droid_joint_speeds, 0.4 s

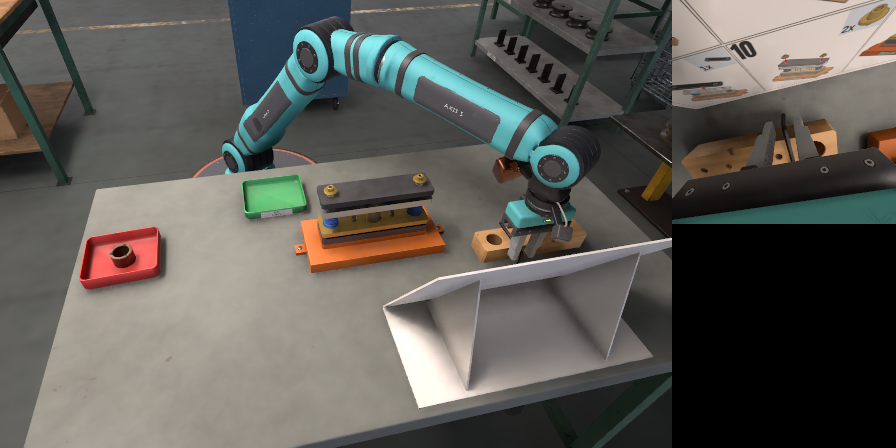R joints -50 35 62 0 84 -147, 660 710 39, 0 0 -100, 28 -96 0, 24. Camera 1274 381 668, -72 -5 -69, -8 100 1

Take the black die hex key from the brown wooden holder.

[0.00, 0.00, -0.02, 0.00, 0.02, 0.00, 1.00]
